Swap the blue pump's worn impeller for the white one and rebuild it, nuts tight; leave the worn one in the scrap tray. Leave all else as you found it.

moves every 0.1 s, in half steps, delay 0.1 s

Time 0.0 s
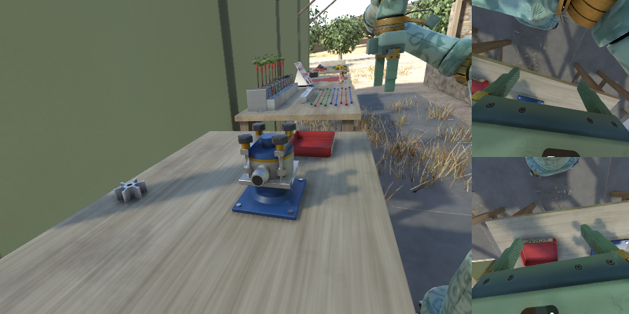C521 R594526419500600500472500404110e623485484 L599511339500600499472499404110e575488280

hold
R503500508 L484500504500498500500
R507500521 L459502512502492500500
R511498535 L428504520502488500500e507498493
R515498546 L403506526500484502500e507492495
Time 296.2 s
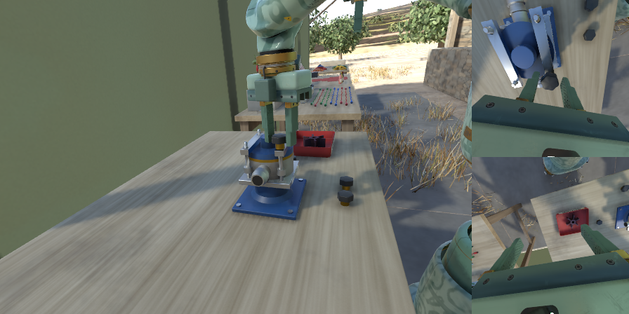C521 R597487467500600500459500409110e656452504 L517540364501600499577499436041e549470302

L500498500500384502500
L502498500502384500500
L502500500502384500500
L502500500500382500500
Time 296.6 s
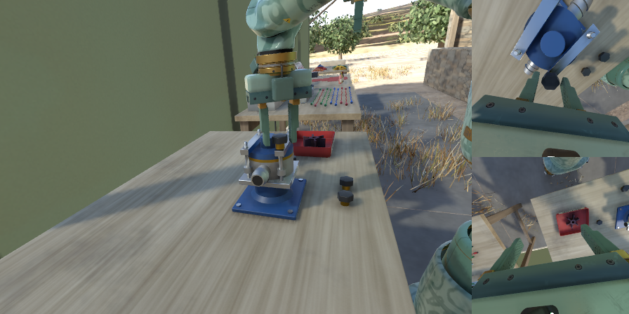C521 R597487468500600500459500409110e656452504 L517540364500600499598500520041e549473301

L500500500500382500500
L500498500500384500500
L500498500500384500500e498506502
L500498500500382500500
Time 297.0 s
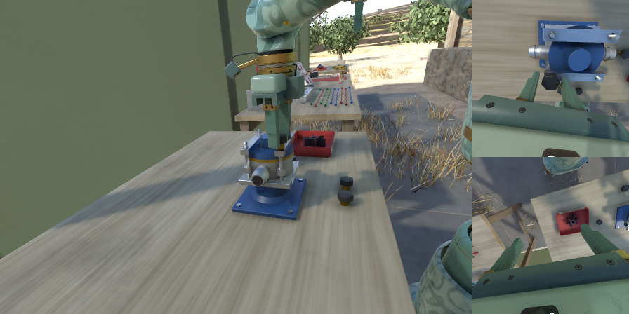C521 R596487468500600500459500409110e656452504 L517540364500600499546501589041e548476301

L502500500500384500500
L502500500500384500500
L502500498500382500500
L500500498500382500500
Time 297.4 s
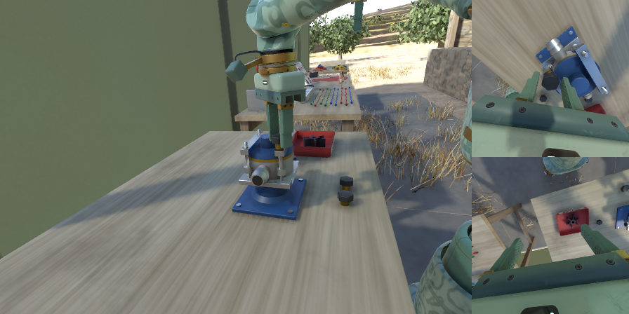C521 R596487468500600500459500409110e656452504 L517540364500600499459501591041e548479300

L500498500500384500500
L500500500500384500500
L502500500502384500500
L502498500502382500500
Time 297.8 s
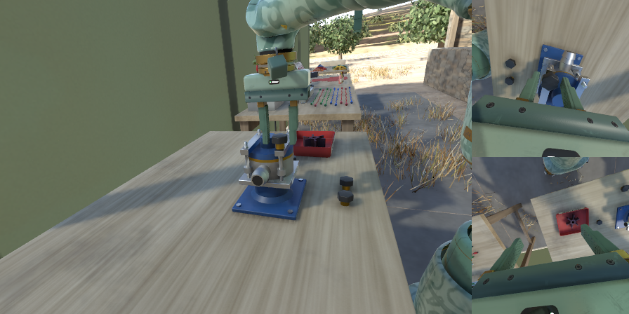C521 R596487468500600500459500409110e656452504 L517540364500600499403500525041e548482300

L500498500500398498460
L500500500500484500500
L500500500500572502500
L500500500500612500500
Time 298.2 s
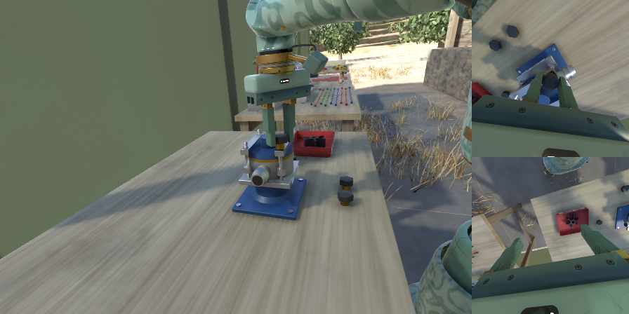C521 R597487468500600500459500409110e656452504 L517540364500600500405500468029e548485300

L500500500500616502500
L500500500500616502500e499476504
L500500500500618502500
L502500500500618502500
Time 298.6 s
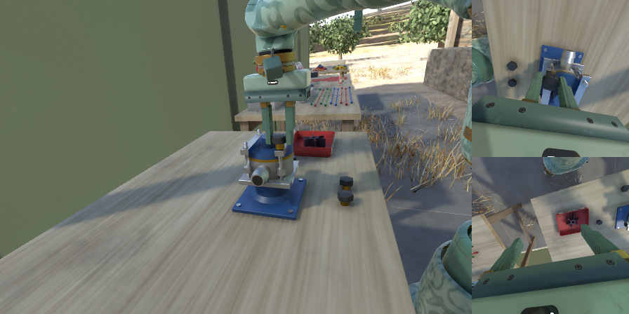C521 R596487468500600500459500409110e656452504 L517540364501600499414501551029e548481300

L502500500500616502500
L502500500500616502500
L502500500500618502500
L502500500502618502500
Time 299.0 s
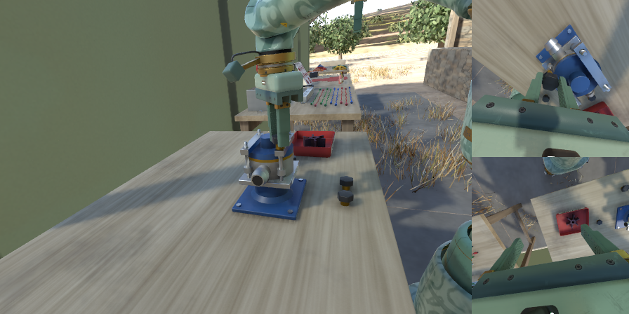C521 R596487468500600500459500409110e656452504 L517540364501600499487501599029e548477301

L502500498502616502500
L502500498500616500500
L502500498500618500500
L502500498500618500500
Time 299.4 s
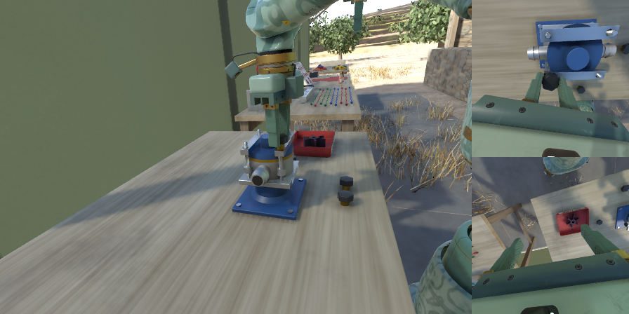C521 R597487468500600500459500409110e656452504 L517540365500600499569501572029e548475301

L502500498500618500500
L502500498500616500500
L501500496500616500500
L501500496500618500500
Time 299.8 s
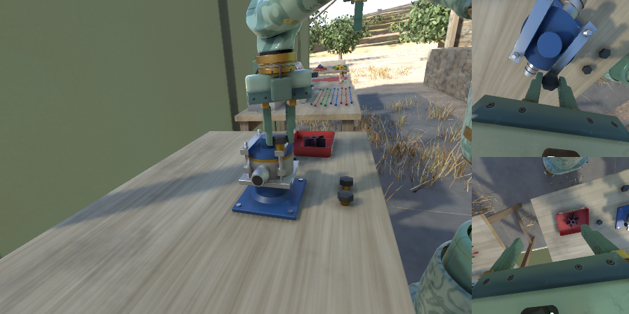C521 R597487468500600500459500409110e656452504 L517541365500600499600500491029e548472302

L499500496500618500500
L499500496500616500500
L499500496500616500500
L499500496500616500500
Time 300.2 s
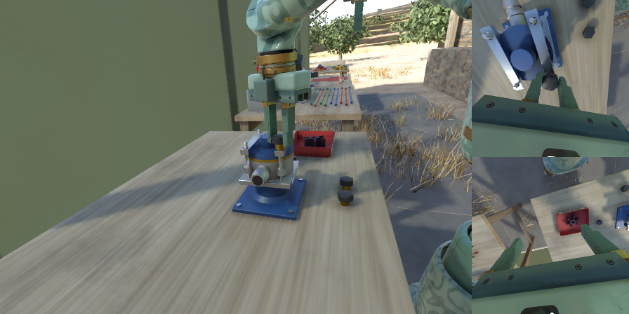C521 R597487468500600500459500409110e656452504 L517541365500600499555499416029e549470302

L500500498500618502500
L500500498500618502500
L500500498500608500500
L500500498500566500500
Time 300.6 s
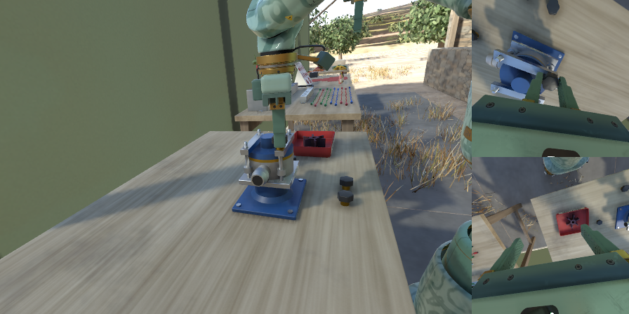C521 R596487468500600500459500409110e656452504 L517541364500600499459500409029e549468303

Le501490504
L500500498500504500500
hold
hold
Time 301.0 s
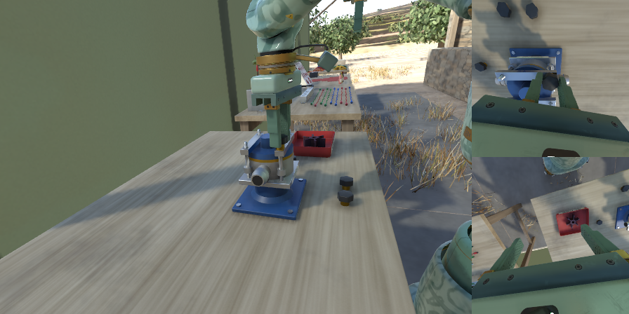C521 R597487468500600500459500409110e656452504 L517541364500600499442500418029e549466303

L500500498500498500513
hold
hold
hold
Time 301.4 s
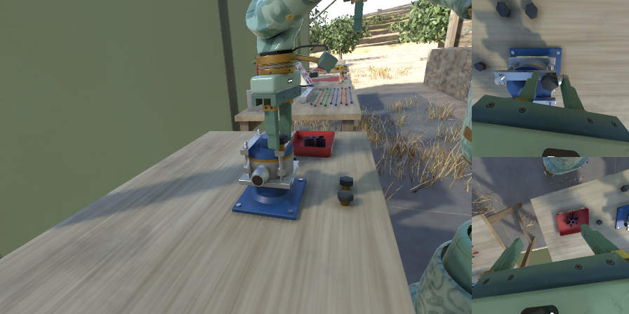C521 R596487468500600500459500409110e656452504 L517541364500600499443500418042e549466303

L502494500500498500500
L502474500500482500500
L500450502500462500500
L503436510500442500500
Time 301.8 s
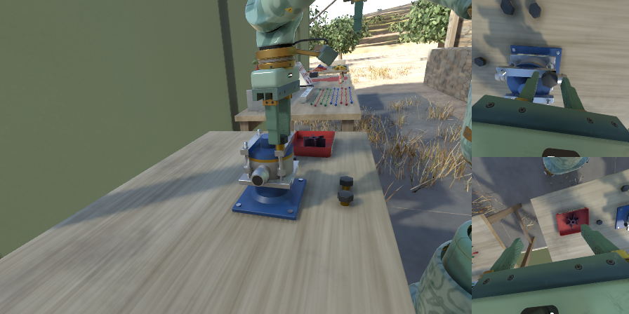C521 R596487468500600500459500409110e656452504 L517537364501600499451500413042e549465303

L508434525500426500500
L517456562500412500500
L526482599500402500500
L533498616500396500500
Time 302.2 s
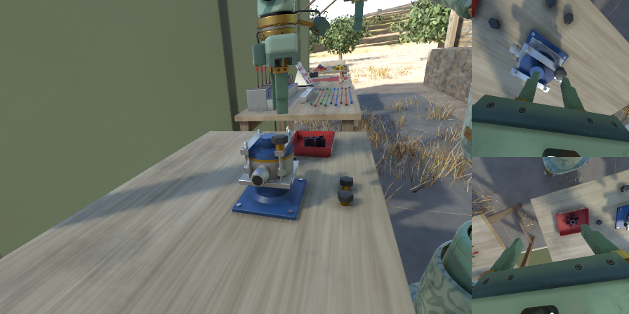C521 R597487467500600500459500409110e656452504 L519526374500600499509499400042e550460307

L533500618500396500500
L533500618502396500500
L533500618502396500500
L531502619500396500500
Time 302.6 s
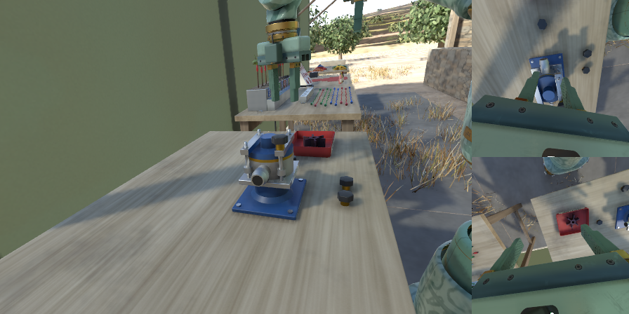C521 R596487467500600500459500409110e656452504 L526526400501600499578499437042e548462330

L530510611500398502503
L522540580502398502500
L513576545502396502500
L502604516502396500500
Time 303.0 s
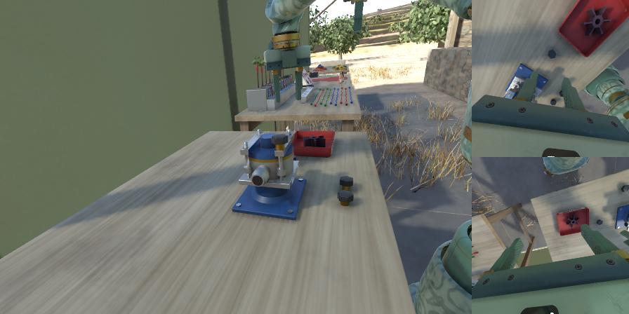C521 R597487468500600500459500409110e656452504 L532532421500600499599500511045e552467352

L498618502500396500500
L500620498500400502500
L500612498500406502500
L500586498500426502500
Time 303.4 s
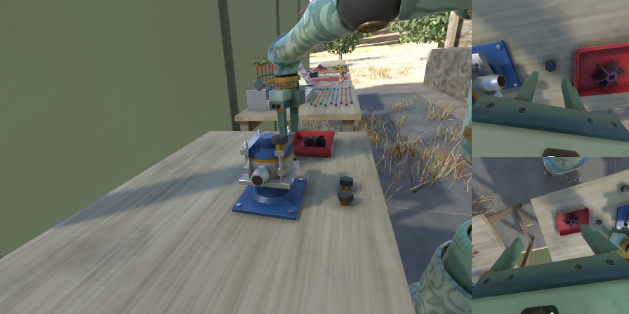C521 R596487468500600500459500409110e656452504 L532557422500600499564501577045e552483355

L500558498500450502500
L502528500502474500500
hold
L500498498
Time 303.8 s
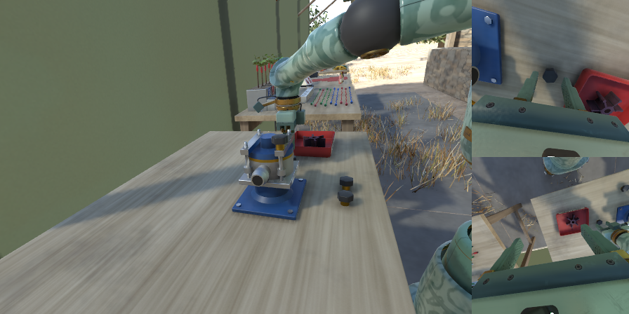C521 R596487468500600500459500409110e656452504 L532568422501600500535500594045e553493356

hold
hold
hold
L504506499498470500500
L508516499498446500500
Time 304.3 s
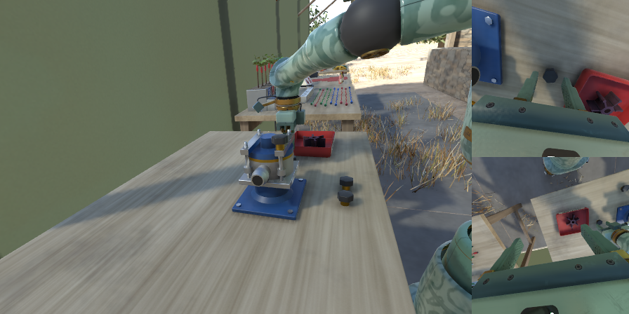C521 R596487468500600500459500409110e656452504 L532568422501600500536500593045e553493356

L506532499500462500500
L502542498
L500530498
L502512498500500502460
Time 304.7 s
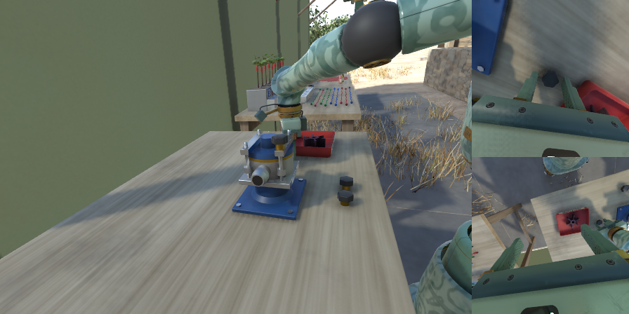C521 R596487468500600500459500409110e656452504 L533575422501600499510501599045e554497357

L500502500500500502460
L500500500500500500464
hold
L502494500500498500500
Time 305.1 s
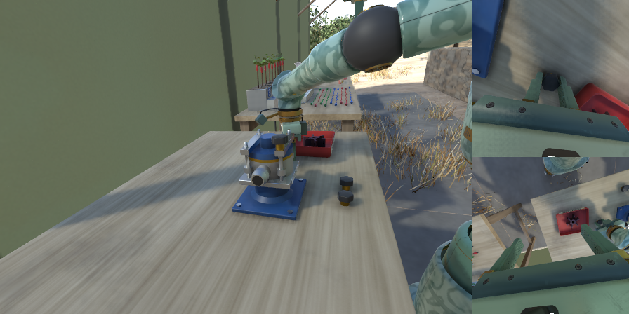C521 R597487468500600500459500409110e656452504 L533576422500600499510501599030e554498357

L502474500500484500500
L500450498500464500500
L500424498500440500500
L500408498500418500500
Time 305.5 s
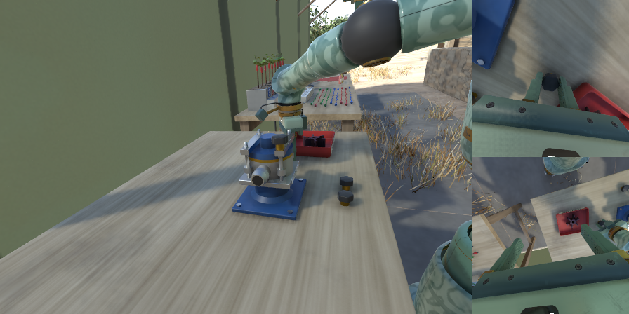C521 R596487468500600500459500409110e656452504 L533571422500600499496501600030e553495356

L495408491500408498500e487462482
L490414485500406498500
L482426476500406498500
L478434471500406500500
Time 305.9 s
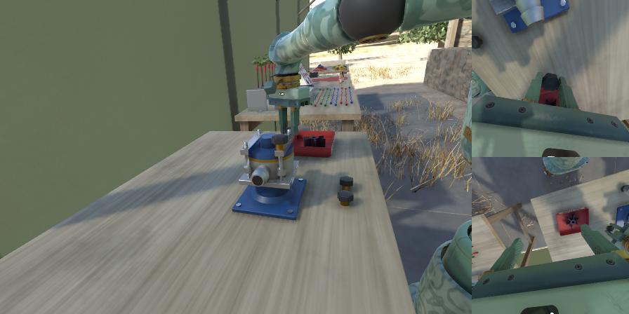C521 R597487468500600500459500409110e656452504 L531551420500600500435500576030e550486351

L470444462498406500500
L463454455498406498500
L456462446500404498500
L453474438500406500500
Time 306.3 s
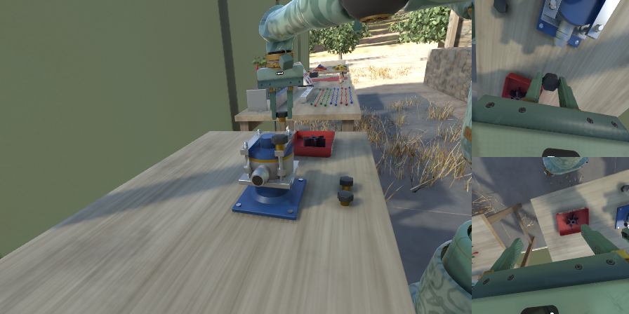C521 R597487468500600500459500409110e656452504 L525539412500600499401500513030e548481344

L448484433500410500500
L446492433500414500500
L456496444500432500500
L470500462498456500500
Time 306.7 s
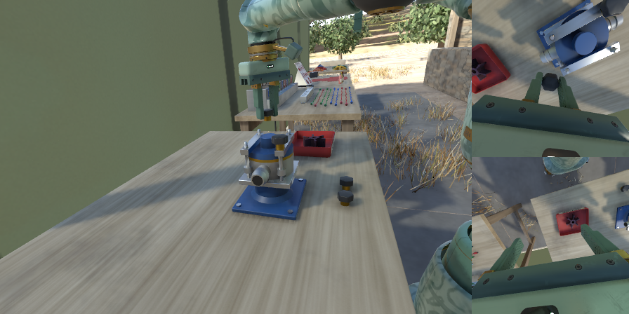C521 R596487468500600500459500409110e656452504 L513535398500600500416500446030e545480333

L485500480498478500500
hold
hold
hold
